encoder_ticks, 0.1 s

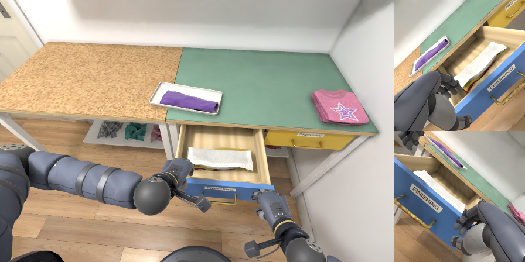R joints -21 48 -40 134 -29 -53 66, 329 -169 776, 28 7 -96, 95 15 28, 10, tips 15 34 125, 21 61 125, 4 57 125, -13 57 122, -27 59 109. L joints 53 39 -97 136 7 -87 89, 361 62 834, 6 -5 -100, -98 20 -7, 50, tips 15 -14 124, 21 -79 125, 4 -80 125, -13 -80 122, -27 -82 109. Torso joints 697. Base. Head 5 52. Camera 125 6 1401, 61 5 -79, 9 -100 0
1806,2598,1597,3577,1721,1450,2794,10,15,34,125,21,61,125,4,57,125,-13,57,122,-27,59,109,2648,2488,942,3593,2128,1059,3058,50,15,-14,124,21,-79,125,4,-80,125,-13,-80,122,-27,-82,109,697,0,0,2048,2104,2639

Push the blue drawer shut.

1763,2562,1610,3524,1603,1517,2853,1,15,39,125,21,56,125,4,52,125,-13,51,122,-27,54,109,2648,2488,942,3593,2127,1058,3058,51,15,-14,124,21,-79,126,4,-80,125,-13,-80,122,-27,-82,109,697,0,0,2048,2104,2639
